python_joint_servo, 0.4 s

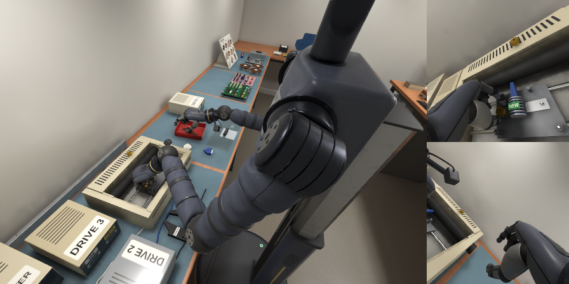R joints -15 21 -2 114 32 -26 -18, 503 -229 180, 56 10 -82, 77 31 56, 32, tips 15 15 124, 15 79 125, 6 43 74, -10 41 66, -21 39 59. L joints 19 7 -45 84 -16 -78 67, 523 62 61, 0 0 -100, -94 -35 0, 4, tips 1 -32 125, 30 -57 126, 7 -45 69, -10 -41 63, -22 -41 56. Torso joints 864. Base. Camera 130 491 764, 21 -74 -63, -93 -35 10
right.servo_j([-0.256, 0.372, -0.038, 1.995, 0.557, -0.460, -0.322])
right.gripper.move(0.032)
right.move_thumb(0.015, 0.015, 0.124)
right.move_index(0.015, 0.079, 0.125)
right.move_middle(0.006, 0.043, 0.074)
right.move_ring(-0.010, 0.041, 0.066)
right.move_little(-0.021, 0.039, 0.059)
left.servo_j([0.334, 0.119, -0.793, 1.473, -0.272, -1.357, 1.175])
left.gripper.move(0.004)
left.move_thumb(0.001, -0.032, 0.125)
left.move_index(0.030, -0.057, 0.126)
left.move_middle(0.007, -0.045, 0.069)
left.move_ring(-0.010, -0.041, 0.063)
left.move_little(-0.022, -0.041, 0.056)
torso.move(0.864)
base.move(0.000, 0.000, 0.000)

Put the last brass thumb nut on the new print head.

right.move_ring(-0.010, 0.040, 0.066)
left.servo_j([0.334, 0.118, -0.793, 1.473, -0.272, -1.356, 1.175])
left.gripper.move(0.009)
left.move_thumb(0.016, -0.031, 0.123)
left.move_index(0.016, -0.058, 0.124)
left.move_ring(-0.010, -0.041, 0.062)
base.move(0.000, 0.000, -0.001)
